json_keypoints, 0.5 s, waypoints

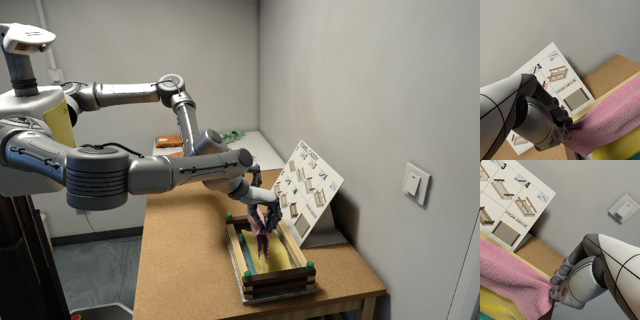R 715 -310 219, 14 0 -99, 99 0 14, 1, tips 16 37 135, 23 54 135, 6 54 137, -11 52 132. L 717 -109 218, 14 0 -99, -99 0 -14, 1, tips 16 -35 134, 27 -50 134, 8 -55 138, -11 -51 132. Base. Camera 492 -1099 771, 17 90 -39, 98 -20 -2
{"right": {"points": [698.5, -310.4, 337.7, 704.4, -309.8, 217.4, 725.3, -309.8, 220.2], "thumb": [16.2, 36.5, 134.8], "index": [23.0, 53.8, 135.5], "middle": [6.5, 54.0, 137.1], "ring": [-11.0, 51.6, 131.6]}, "left": {"points": [699.9, -108.9, 336.9, 705.9, -108.7, 216.6, 727.2, -108.6, 219.6], "thumb": [16.0, -34.9, 134.5], "index": [27.0, -49.9, 134.3], "middle": [8.1, -55.3, 137.6], "ring": [-11.0, -51.2, 131.7]}, "base": [0.0, 0.0, 0.000]}

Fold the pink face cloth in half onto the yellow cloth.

{"right": {"points": [698.3, -308.4, 338.3, 704.5, -307.8, 218.1, 724.7, -307.8, 220.8], "thumb": [19.1, 60.0, 126.2], "index": [21.3, 40.0, 129.5], "middle": [6.2, 44.9, 131.8], "ring": [-11.0, 51.6, 131.7]}, "left": {"points": [699.7, -107.1, 337.0, 706.5, -106.9, 216.8, 726.3, -106.9, 219.6], "thumb": [18.9, -59.4, 125.5], "index": [21.6, -40.4, 130.3], "middle": [6.1, -44.8, 132.0], "ring": [-11.0, -51.6, 131.5]}, "base": [0.0, -0.1, -0.001]}
